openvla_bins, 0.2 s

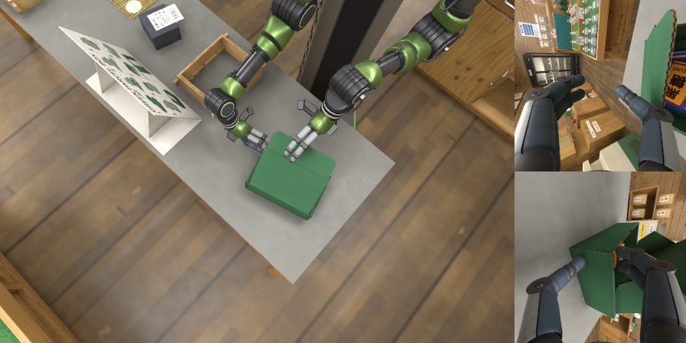R 23 -78 1179, 74 55 38, 46 -2 -89, 44, tips 0 -31 145, 12 30 146, -12 30 147. L 99 -46 946, -63 74 24, 29 -7 96, 44, tips 0 31 146, 12 -30 146, -12 -30 147. Base. Camera 1167, 5 -28 -96

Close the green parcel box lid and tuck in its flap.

127 131 133 128 128 128 90 128 128 128 128 128 128 128 128 128 131 123 136 134 132 127 90 128 128 128 128 128 128 128 128 128 128 128 128
